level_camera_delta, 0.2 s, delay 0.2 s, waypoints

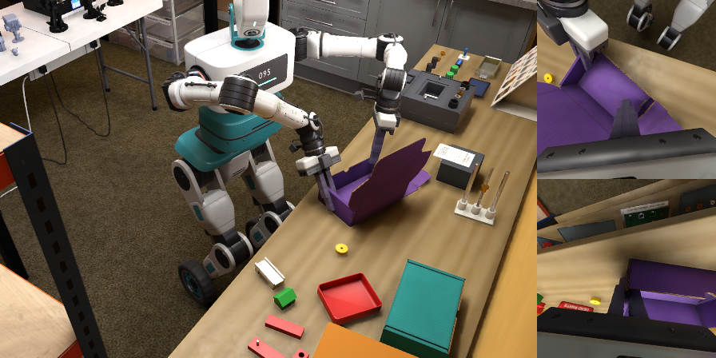R 217 1044 1110, 34 82 -47, 81 0 59, 9. L 344 960 1229, -8 98 -15, 7 16 98, 0. Base. Camera 1064, 2 65 76, 100 -2 0

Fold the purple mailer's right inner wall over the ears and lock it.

R500502500501500500491 L484501479495535499500 B500500500
